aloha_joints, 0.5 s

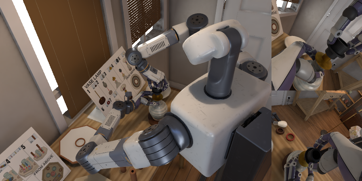R joints 100 17 -108 91 118 -107 -149, 448 -97 250, 0 0 -100, -76 -66 0, 45, tips 15 17 125, 24 76 125, 7 77 126, -10 40 66, -21 39 59. L joints 48 28 -75 86 132 -35 -6, 453 -94 157, -60 -74 -31, -77 63 0, 36, tips 15 -20 124, 24 -69 125, 6 -73 125, -10 -43 56, -22 -42 51. Torso joints 770. Base. Camera -247 485 1066, 62 -40 -67, -61 -79 -9
[0.830, 0.494, -1.307, 1.501, 2.297, -0.610, -0.113, 0.37, 0.015, -0.020, 0.124, 0.024, -0.069, 0.125, 0.006, -0.073, 0.125, -0.010, -0.043, 0.056, -0.022, -0.042, 0.051, 1.749, 0.294, -1.880, 1.582, 2.064, -1.875, -2.609, 0.47, 0.015, 0.017, 0.125, 0.024, 0.076, 0.125, 0.007, 0.077, 0.126, -0.010, 0.040, 0.066, -0.021, 0.039, 0.059, 0.770, 0.000, 0.000, 0.000]

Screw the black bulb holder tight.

[0.831, 0.493, -1.309, 1.500, 2.295, -0.608, -0.110, 0.22, 0.020, -0.047, 0.116, 0.022, -0.057, 0.122, 0.005, -0.060, 0.122, -0.010, -0.043, 0.056, -0.021, -0.041, 0.051, 1.734, 0.360, -1.879, 1.536, 2.204, -1.770, -2.316, 0.18, 0.017, 0.042, 0.119, 0.023, 0.063, 0.123, 0.006, 0.064, 0.122, -0.010, 0.040, 0.063, -0.021, 0.039, 0.056, 0.771, 0.000, 0.000, 0.000]
